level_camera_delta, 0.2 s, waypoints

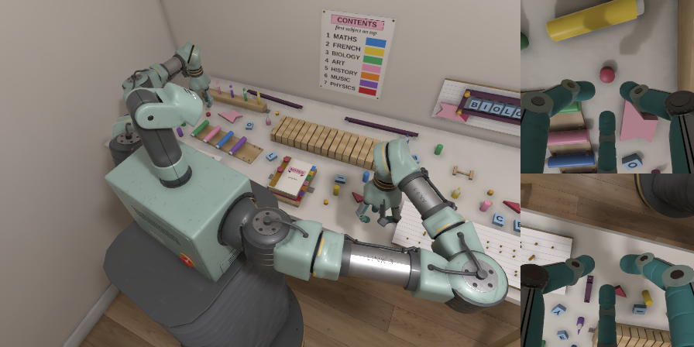R 231 816 495, -1 100 0, -73 0 68, 30, tips 0 -23 146, 20 12 147, -20 11 146. L -342 923 1183, 0 100 -1, 21 0 98, 29, tips 0 23 147, 19 -11 147, -20 -11 147. Base. Camera 996, -8 77 63, 99 10 0

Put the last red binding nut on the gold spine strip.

R531487434500500500500t500500500i500500500m500500500 L500500500500500500501t500500500i500500500m500500500 B500500500
